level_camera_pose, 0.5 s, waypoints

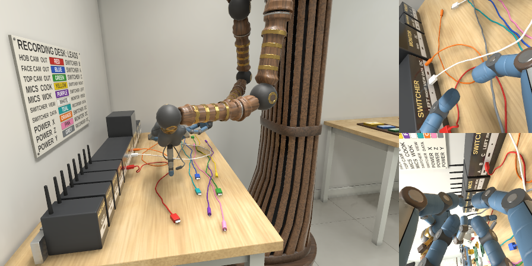R -80 261 1174, -77 16 -62, 54 69 -49, 31, tips 0 -26 179, 25 0 179, 0 25 179, -25 0 179. L -141 281 998, -13 50 85, 99 1 15, 30, tips 0 25 163, 144 0 159, 0 -25 163, -152 0 151. Base. Camera 436, -1 25 97, 100 3 0
R480565543423516438554569451031t500500500i500500500m500500500r500500500 L465570499487550585599501515030t500500500i500500500m500500500r500500500 B500500500

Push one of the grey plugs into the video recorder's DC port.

Ri499501500 Li502500498r496500493
